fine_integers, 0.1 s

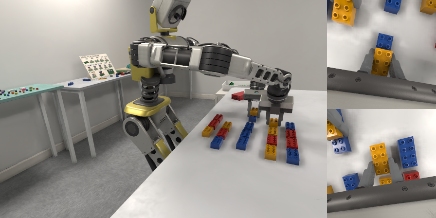R 521 -4 32, 1 35 -94, 100 -5 -1, 31. L 440 94 19, -3 -47 -88, -100 5 0, 31. Base. Camera 476 -887 373, -45 84 -31, 89 45 -7
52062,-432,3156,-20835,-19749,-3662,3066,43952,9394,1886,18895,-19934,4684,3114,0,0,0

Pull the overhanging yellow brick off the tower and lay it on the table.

52146,-468,1857,-20866,-19799,-3733,2091,43944,9386,1895,18884,-19922,4691,2107,-1,0,3
